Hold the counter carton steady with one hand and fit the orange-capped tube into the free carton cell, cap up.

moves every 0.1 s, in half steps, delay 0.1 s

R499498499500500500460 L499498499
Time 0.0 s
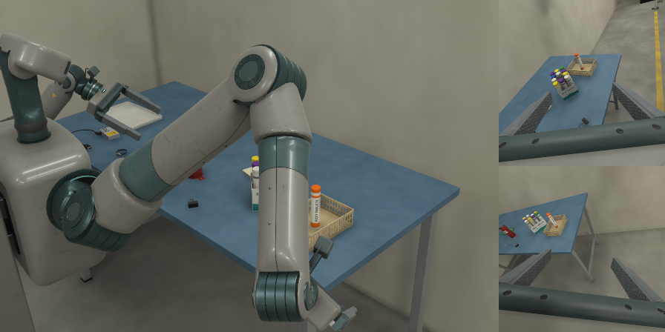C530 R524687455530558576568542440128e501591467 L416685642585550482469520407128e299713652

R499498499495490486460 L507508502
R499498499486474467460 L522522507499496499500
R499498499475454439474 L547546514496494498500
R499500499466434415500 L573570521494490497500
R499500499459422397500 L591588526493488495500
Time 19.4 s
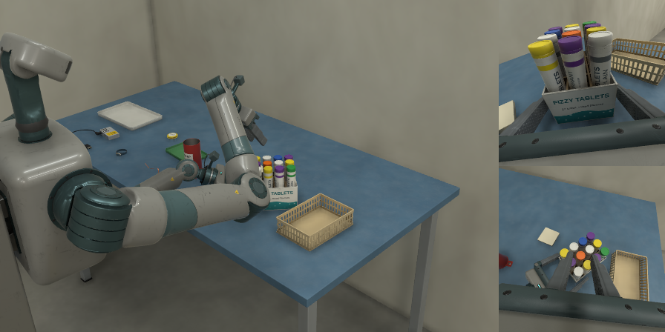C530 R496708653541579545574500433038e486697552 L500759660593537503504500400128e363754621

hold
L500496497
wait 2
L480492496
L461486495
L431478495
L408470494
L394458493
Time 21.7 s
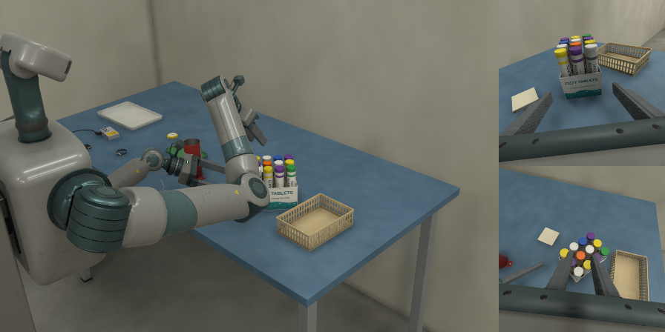C530 R496708653541579545574500433038e486697552 L474747658593537503504500400128e339754624

done
